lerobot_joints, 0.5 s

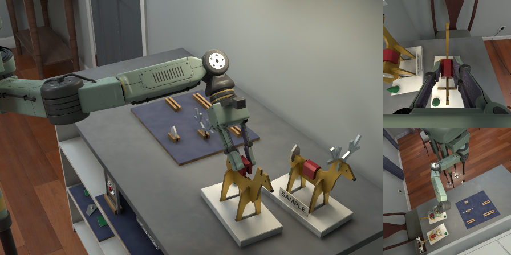R joints 92 107 -92 75 -119 93 90, 521 -652 987, -24 -67 -70, -94 34 0, 25. Torso joints 616. Base. Camera -220 -1204 1677, 60 59 -55, 70 -71 1
{"j1.pos": 92.3, "j2.pos": 106.7, "j3.pos": -92.4, "j4.pos": 74.6, "j5.pos": -118.6, "j6.pos": 92.8, "j7.pos": 89.8, "grip.pos": 21, "t1.pos": 615.9, "forward.pos": 0.0, "left.pos": 0.0, "turn_left.pos": 0.0}

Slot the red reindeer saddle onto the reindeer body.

{"j1.pos": 92.7, "j2.pos": 104.7, "j3.pos": -93.9, "j4.pos": 76.2, "j5.pos": -120.0, "j6.pos": 91.6, "j7.pos": 91.9, "grip.pos": 1, "t1.pos": 615.9, "forward.pos": 0.0, "left.pos": 0.1, "turn_left.pos": 0.0}
